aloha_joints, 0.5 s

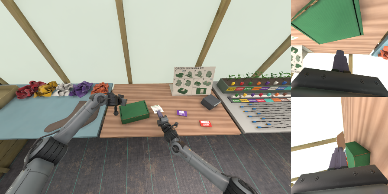R joints 36 25 -69 76 25 -15 -43, 693 -74 132, 93 33 -15, -14 -5 -99, 0. L joints 60 28 -53 62 -49 -32 75, 754 201 178, 61 -18 -77, 28 96 0, 0. Torso joints 448. Base. Camera 239 5 801, 68 4 -74, 6 -100 0
[1.053, 0.488, -0.929, 1.090, -0.855, -0.553, 1.312, 0.00, 0.633, 0.440, -1.199, 1.326, 0.438, -0.268, -0.744, 0.00, 0.448, 0.000, 0.000, 0.000]

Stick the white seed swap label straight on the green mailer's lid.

[1.052, 0.489, -0.929, 1.090, -0.855, -0.552, 1.312, 0.00, 0.682, 0.157, -1.261, 1.136, 0.511, -0.343, -0.810, 0.00, 0.449, 0.000, 0.000, 0.000]
